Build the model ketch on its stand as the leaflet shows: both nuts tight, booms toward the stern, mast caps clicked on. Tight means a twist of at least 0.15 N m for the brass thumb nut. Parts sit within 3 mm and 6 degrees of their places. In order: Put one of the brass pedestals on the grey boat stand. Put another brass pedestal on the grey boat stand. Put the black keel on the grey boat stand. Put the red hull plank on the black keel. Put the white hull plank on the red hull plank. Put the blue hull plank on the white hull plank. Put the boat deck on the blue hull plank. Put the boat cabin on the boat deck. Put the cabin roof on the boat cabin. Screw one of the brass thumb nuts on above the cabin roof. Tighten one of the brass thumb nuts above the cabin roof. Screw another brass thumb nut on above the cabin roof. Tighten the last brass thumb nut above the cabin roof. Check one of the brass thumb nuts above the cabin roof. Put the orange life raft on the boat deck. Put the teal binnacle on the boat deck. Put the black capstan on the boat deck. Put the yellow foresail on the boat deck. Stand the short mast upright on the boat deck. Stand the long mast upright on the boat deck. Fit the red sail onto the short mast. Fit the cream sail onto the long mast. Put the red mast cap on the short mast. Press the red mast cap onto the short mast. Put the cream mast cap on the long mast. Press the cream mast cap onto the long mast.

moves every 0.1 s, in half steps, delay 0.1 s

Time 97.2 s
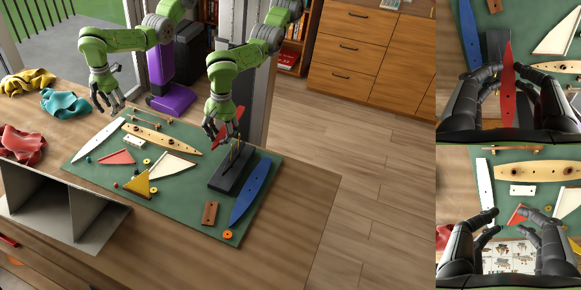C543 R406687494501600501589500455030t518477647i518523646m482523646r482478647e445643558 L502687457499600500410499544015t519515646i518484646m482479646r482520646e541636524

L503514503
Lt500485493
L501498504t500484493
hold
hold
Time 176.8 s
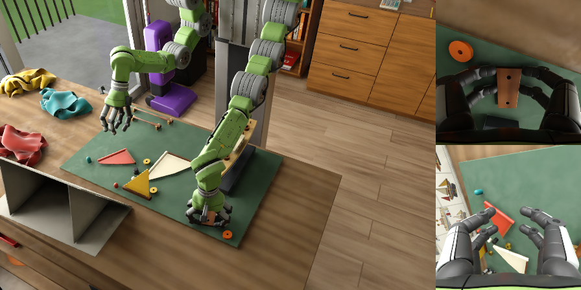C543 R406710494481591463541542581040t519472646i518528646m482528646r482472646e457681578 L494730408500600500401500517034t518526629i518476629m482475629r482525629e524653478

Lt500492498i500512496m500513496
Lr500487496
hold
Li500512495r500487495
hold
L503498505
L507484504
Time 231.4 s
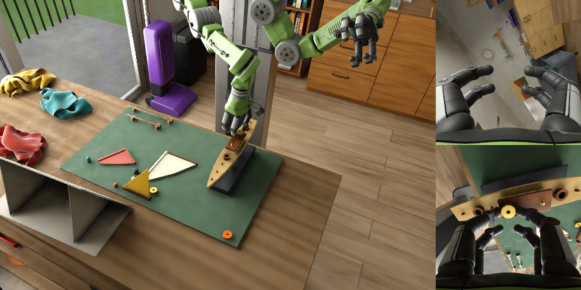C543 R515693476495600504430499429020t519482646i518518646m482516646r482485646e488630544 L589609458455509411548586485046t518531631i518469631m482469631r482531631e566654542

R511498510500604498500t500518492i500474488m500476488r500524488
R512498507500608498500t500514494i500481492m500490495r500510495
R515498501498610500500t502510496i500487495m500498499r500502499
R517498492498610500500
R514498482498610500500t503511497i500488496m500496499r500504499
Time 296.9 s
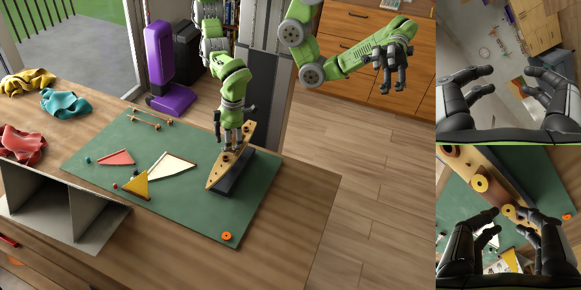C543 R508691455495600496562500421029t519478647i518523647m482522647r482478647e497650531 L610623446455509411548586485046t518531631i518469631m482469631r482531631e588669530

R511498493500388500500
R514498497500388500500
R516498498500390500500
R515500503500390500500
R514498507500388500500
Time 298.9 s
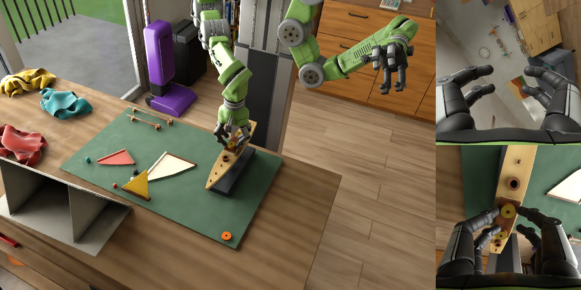C543 R512692462501600506401500516029t519478647i518523647m482522647r482478647e497636534 L610623446455509411548586485046t518531631i518469631m482469631r482531631e588669530

R500500502500500500500
hold
hold
hold
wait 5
R499498504500502500500t500505500i500495500m500495500r500505500
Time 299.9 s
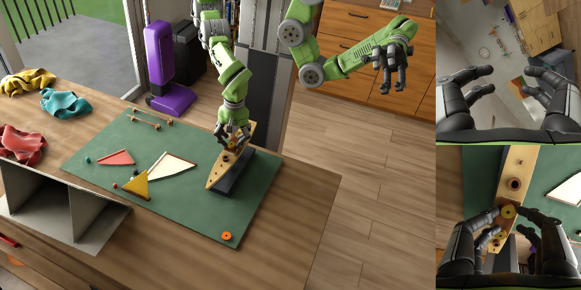C543 R512693462501600506401500516029t519478647i518523647m482522647r482478647e497636534 L610623446455509411548586485046t518531631i518469631m482469631r482531631e588669530

R499498504500504500500t500507498i500489497m500489497r500511497
R499498502500506500500t500502500i500497500m500497500r500502500
R500498502500516500500t500502499i500496499m500497499r500503499
R506498501500552500500t500507498i500490497m500493498r500507498
R510500498500590500500t500512496i500484494m500486494r500515494
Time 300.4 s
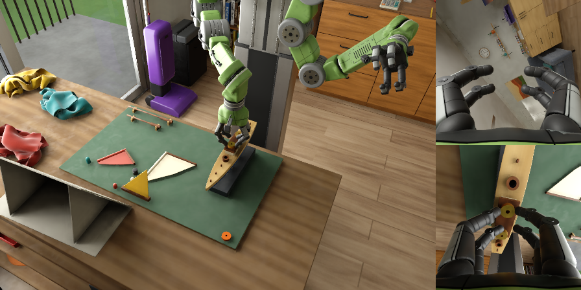C543 R513693462502600506407500536020t519482646i518517646m482514645r482485645e497637534 L610623446455509411548586485046t518531631i518469631m482469631r482531631e588669530

R511498493500608500500i500486494r500512495
R510498491500612500500t500510497i500488496m500495498r500505498
R508498490500614500500t500507498i500491497m500501501r500499501
R503498487500612500500t500505498i500494498m500503502r500497502
R499500488498612500500t500504499i500496499m500505502r500495502
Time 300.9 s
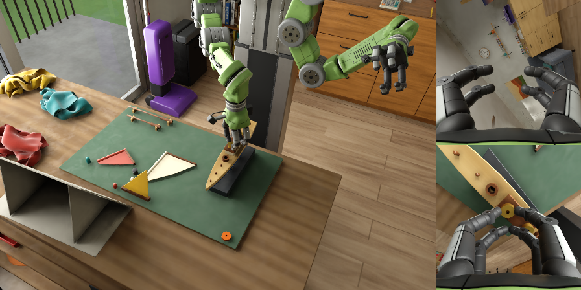C543 R515693458507600502483499599019t518482646i518517646m482508643r482492643e497643532 L610623446455510411548586485046t518531631i518469631m482469631r482531631e588669530

R497500488498612500500t500503499i500497499m500505502r500495502
R493498487500610500500m500505502r500495502
R489498488500612500500t500502499i500498499m500504501r500496501
R488500493498612500500i500498500m500503501r500497501
R488500495498612500500
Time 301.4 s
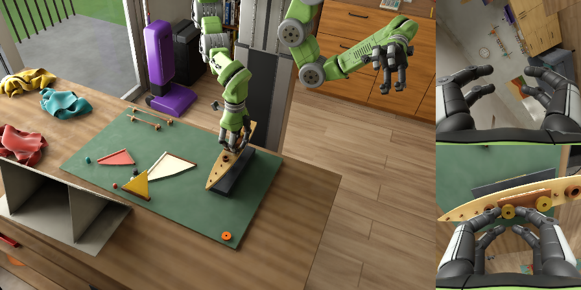C543 R514693454504600495578500563021t518482646i518518647m482514646r482486646e497648532 L610623446455510411548586485046t518531631i518469631m482469631r482531631e588669530

R485498497500612498500t500503500i500495499m500499500r500501500
R483498498500612498500t501505499i500493498m500497499r500503499
R484500502500612500500
R485500506500612500500t500503499i499495498m500499500r500501500
R483498508500612500500t500502499m500501500r500499500
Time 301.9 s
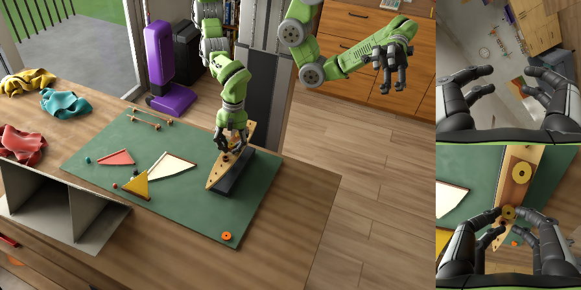C543 R510693454498600494593499463020t519482647i518518647m482512645r482488645e497651531 L610623446455509411548586485046t518531631i518469631m482469631r482531631e588669530

R484498512500612500500i499497499m500502501r500498501
R487500514500612500500t500501500i499497499m500502501r500497501
R491500514500612500500i499497499m500502501
R494498518500612500500i499497499
R496498519500612500500i499497499
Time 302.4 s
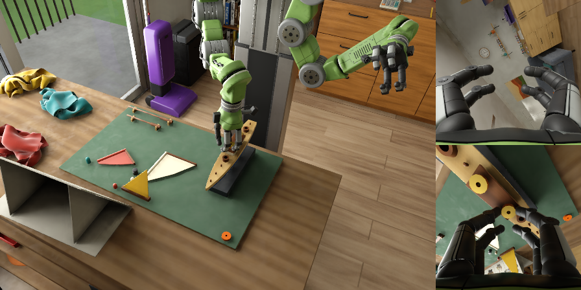C543 R507693457494600499514500401022t518482647i518519647m482515646r482485646e497653531 L610623446455509411548586485046t518531631i518469631m482469631r482531631e588669530

R500500518500612502500i499497499m500501500r500499500
R502498516500604500500i499497499
R503498512500564500500m500501500
R501498506500522500500
hold
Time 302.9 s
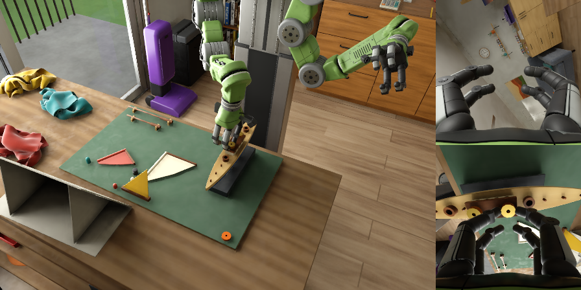C543 R507693460494600504445500416021t518482647i518519647m482516646r482484646e498654530 L609623446455509411548586485046t518531631i518469631m482469631r482531631e588669530

hold
R499498502500498500500t500501500
R499498502500496500500i500499500
R499500502500494500500t500499500i500501500
R498498500500486500500i500502500m500502500r500498500
R497492497500450500500t500497500i500502500m500503500r500497500
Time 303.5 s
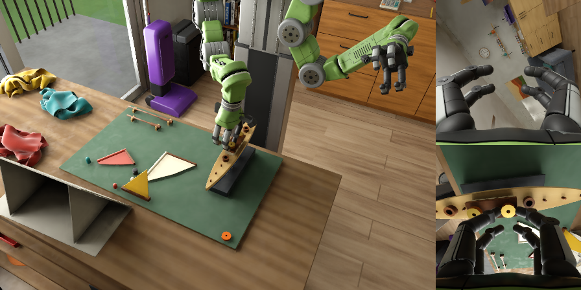C543 R507693460494600504449500414022t518481647i518520647m482516646r482484646e498654530 L610623446455509411548586485046t518531631i518469631m482469631r482531631e588669530

R496486491500410500500t500497500i500503500m500503500r500496500
R497490488500392500500t500496500i500503500m500504500r500496500
R499496488500388500500t500498500i500502500m500504500
R503498487500388500500i500501500r500498500
R505498488500388500500i500499500
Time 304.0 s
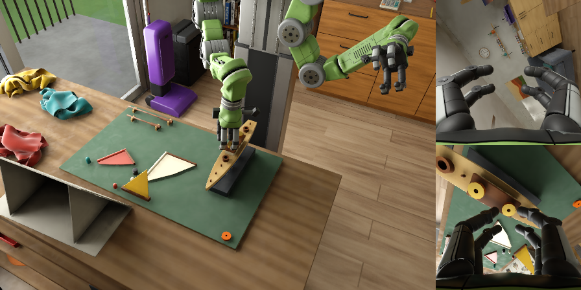C543 R507691456493600498533500406030t518477647i518523647m482521646r482479646e498652530 L610623446455509411548586485046t518531631i518469631m482469631r482531631e588669530

R508500492500390500500i500499500
R511498493500388498500r500499500
R514498497500388498500
R514498499500388500500
R515498503498388500500
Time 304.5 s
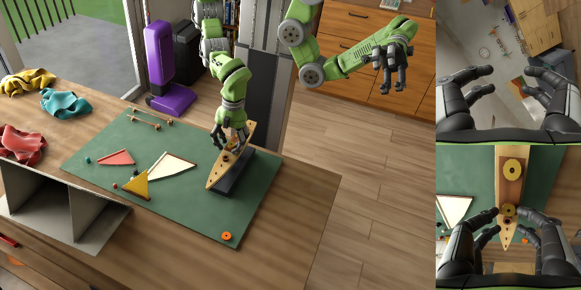C543 R510691454499600494599500483029t518477647i518522647m482522646r482478646e497650531 L610623446455509411548586485046t518531631i518469631m482469631r482531631e588669530

R515498504498388500500
R515498509500388500500
R511498512500390500500
R510498514500390500500
R508500517500388500500
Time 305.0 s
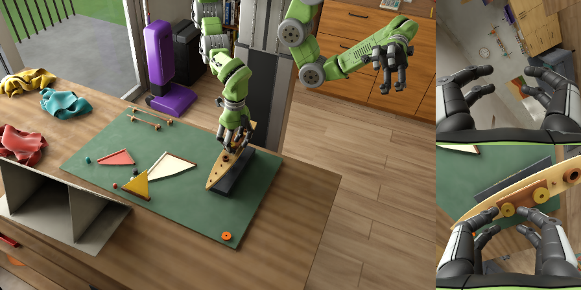C543 R514691455505600496563500577029t518477647i518522647m482522646r482477646e497647531 L610623446455509411548586485046t518531631i518469631m482469631r482531631e588669530

R504500517500388500500
R500498518500388500500
R496498519500386500500
R494498518500388500500
R492498516500388500500
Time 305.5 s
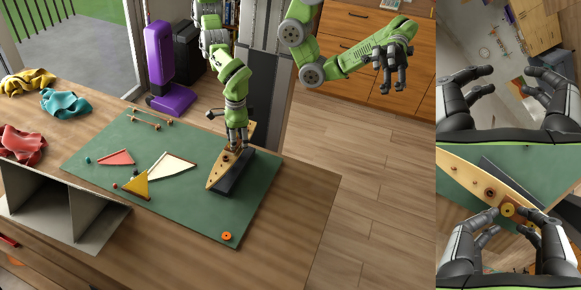C543 R515691459506600503463500593029t518477647i518522647m482522646r482477646e497642533 L610623446455509411548586485046t518531631i518469631m482469631r482531631e588669530

R489500515500388500500
R486504512500388500500
R486510510500396500500
R491508506500434500500e500462502 Le500502500
R497502503
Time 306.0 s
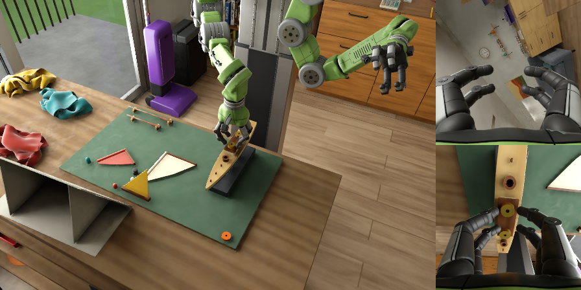C543 R512693462501600507402500520029t518477647i518522647m482522646r482477646e497635534 L610623446455509411548586485046t518531631i518469631m482469631r482531631e588669530

R499498502
R499500502500500500500
R499498502
hold
hold
hold
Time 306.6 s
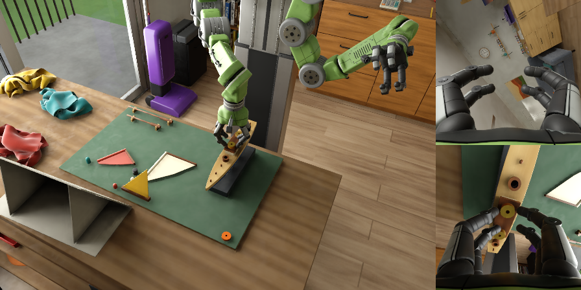C543 R512693462501600507401500516029t518477647i518522647m482522646r482477646e497634534 L610623446455509411548586485046t518531631i518469631m482469631r482531631e588669530

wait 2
Rt500506499i500495500m500495500r500504500
hold
Rr500504500
R500498502500508500500t500505498i500493497m500494498r500506498
R506498499500548500500t500511496i500485494m500487495r500514495
R512498497498592500500t500514495i500481492m500483493r500517493
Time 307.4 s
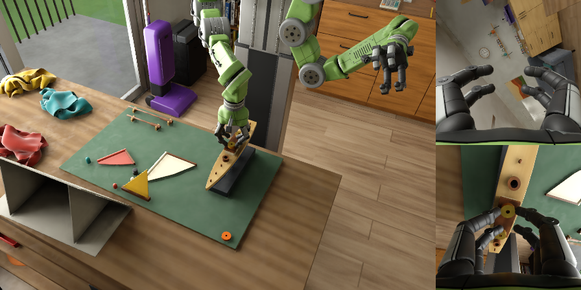C543 R513693462503600507408500540020t518482646i518518646m482510643r482490643e497635533 L610623446455509411548586485046t518531631i518469631m482469631r482531631e588669530

R513498493498614500500t500512495i500483493m500489495r500511495
R510498491500618500500t500512496i500484494m500496499r500504499
R507498488500616500500t500509497i500487496m500500501r500500501
R503498487500616500500t500508498i500490497m500502502r500498502
R499498488498618500500t500506499i500492498m500504502r500496502
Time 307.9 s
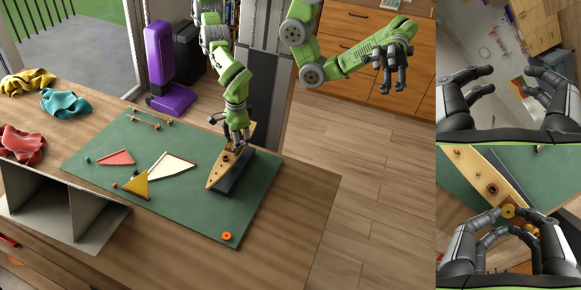C543 R516693458507600502483499599020t518482647i518518646m482507643r482492643e497641532 L610623446455510411548586485046t518531631i518469631m482469631r482531631e589669530

R497498486498618500500t500505499i500494498m500505502r500494502
R493498487500616500500t501504499i500495499m500506502r500494502
R489498490500616500500t501503499i500496499m500505502r500495502
R488500493500618500500i500496499m500504501r500496501
R486498493500618500500t500502499i500497499m500503501
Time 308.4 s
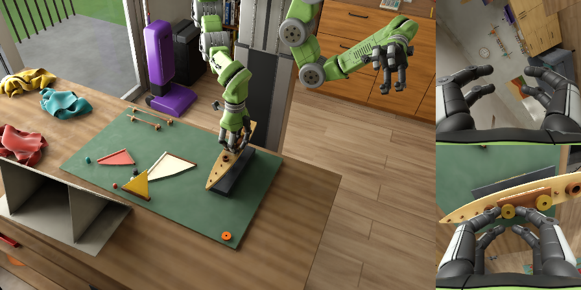C543 R514693454504600495580499560021t519482647i518519647m482514646r482485646e497647532 L610623446455510411548586485046t518531631i518469631m482469631r482531631e588669530

R485498496500618500500t500501499i500499499m500504500r500496500
R484500500498616500500
R483498504498616500500m500502500
R483498508500616500500t500504499i500493498m500496499r500504499
R484498510500618500500t500508497i500487496m500490497r500510497
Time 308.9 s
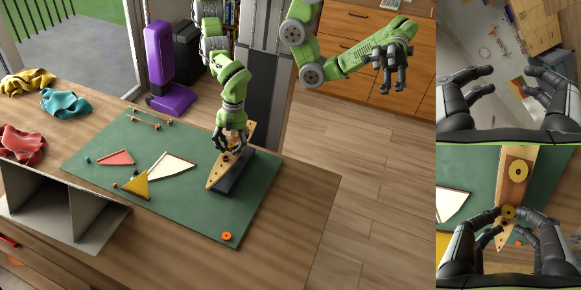C543 R509693454497600494589500455021t519482646i518520647m482517646r482482646e497650531 L610623446455509411548586485046t518531631i518469631m482469631r482531631e588669530

R486498512500610500500t500512496i500481494m500485495r500515495
R492498510500568500500t500510496i500483494m500490496r500511496
R495500505500524500500t500507497i500488496m500498499r500502499
Rt500505498i500491497m500504501r500496501
R499498502t500503499i500494498m500506502r500493502
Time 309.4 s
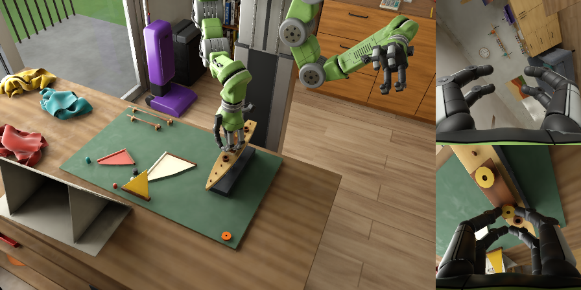C543 R508693455495600496554500416019t519483646i518518646m482507643r482492643e497651531 L610623446455509411548586485046t518531631i518469631m482469631r482531631e588669530

R499498502498506500500t500502500i500495499m500507503r500493503
R496500507498540500500i500496499
R495500514500574500500
R496500517500592500500t500502499m500502500r500498500
R498500517500596500500i500497499m500502500r500498500
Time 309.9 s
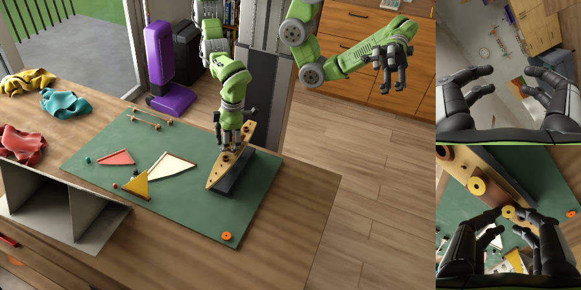C543 R507693457493600499510499400020t518483647i518518647m482514646r482485645e497652531 L610623446455509411548586485046t518531631i518469631m482469631r482531631e588669530

R500500516500594500500m500502500
R502500516500588500500i500495498m500499500r500501500
R502498510500554500500t500505499i500491498m500495499r500505499
R501498504500520500500t500507498i500489496m500493498r500507498
Rt500506498i500491497m500496499r500504499
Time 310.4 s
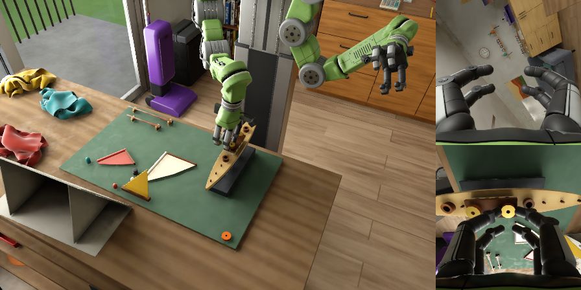C543 R507693460494600503451500413019t518483647i518518647m482512645r482487645e498653531 L610623446455509411548586485046t518531631i518469631m482469631r482531631e588669530

Rt500503499i500495499m500502501r500498501
Rm500503501
Ri500496499m500503501
Rt500503499m500502500r500498500
R499500502500498500500t500501499i500498499m500501500r500499500
R499500502500496500500t501500500i500499500m500499500r500501500
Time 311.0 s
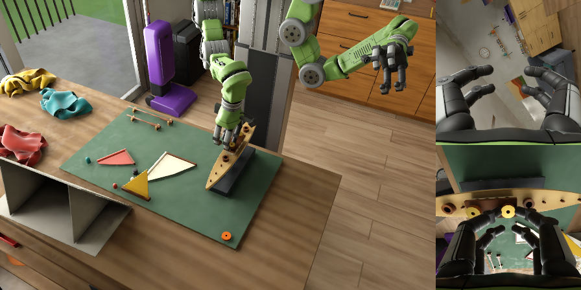C543 R507693460494600503451500413020t518482647i518518647m482514645r482485645e498653530 L610623446455509411548586485046t518531631i518469631m482469631r482531631e588669530

R499498502500496500500t500499500i500501500m500499500r500501500
R499498502500496500500t500498500i500502500m500501500r500499500
R498496500500472500500t500498500i500503500m500503500r500497500
R497488495500432500500t500497500i500503500m500504500r500496500
R497486488500402500500i500503500m500506501r500495501
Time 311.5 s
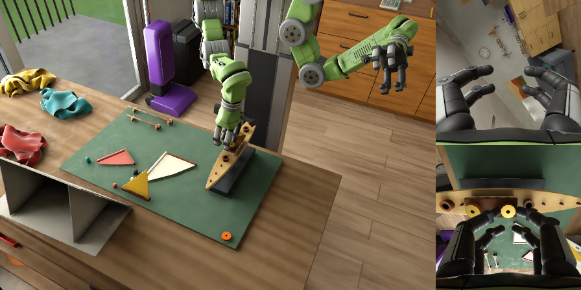C543 R507692459493600502468500405025t519480647i518521647m482515645r482484645e498652531 L610623446455509411548586485046t518531631i518469631m482469631r482531631e589669530

R499492488500392500500m500506501r500495501
R503498487500388500500m500505501r500496501
R505500488500386500500
R508498490500386500500
R510498491500386498500m500501500r500499500
